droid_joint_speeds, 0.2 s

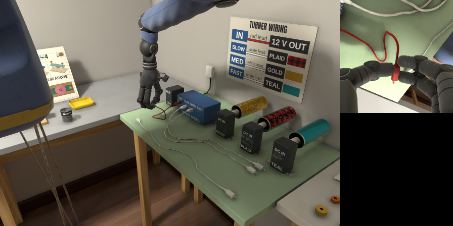R joints 83 -2 -109 87 -71 -6 -24, 646 220 77, -1 0 -100, -92 -39 1, 4, tips 0 -15 157, 15 11 160, -15 13 160. Torso joints 860. Base. Camera 54 -701 586, 54 71 -45, 79 -61 -2

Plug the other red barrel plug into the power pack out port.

[-0.10, -0.15, 0.13, -0.34, -0.10, -0.02, 1.40, 1.00, 0.000, 0.000, 0.000, 0.000, 0.000, 0.000, 0.000, 0.000, 0.000, -0.001, 0.000, 0.000, 0.00]
